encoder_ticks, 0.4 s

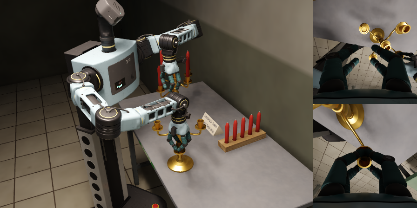R joints 82 32 -92 102 82 -86 71, 448 -83 973, 0 0 -100, 100 -2 0, 0, tips 19 -6 130, 19 5 130, -19 7 130, -19 -9 129. L joints 107 47 -83 135 112 -96 -118, 302 116 1140, 0 1 -100, 89 -46 0, 28, tips 19 22 131, 19 -22 131, -19 -22 131, -19 22 131. Torso joints 770. Base. Camera 993 -1059 1828, -48 72 -50, 85 52 -7
2981,2415,1004,3207,2983,1075,2859,0,19,-6,130,19,5,130,-19,7,130,-19,-9,129,3265,2582,1104,3580,3319,960,709,28,19,22,131,19,-22,131,-19,-22,131,-19,22,131,770,0,0,2048

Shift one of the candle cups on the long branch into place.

2983,2404,1005,3191,2987,1073,2833,32,18,-23,131,19,24,131,-19,24,131,-19,-25,131,3265,2581,1103,3578,3318,960,707,28,19,23,131,19,-22,131,-19,-22,131,-19,21,131,770,0,0,2048
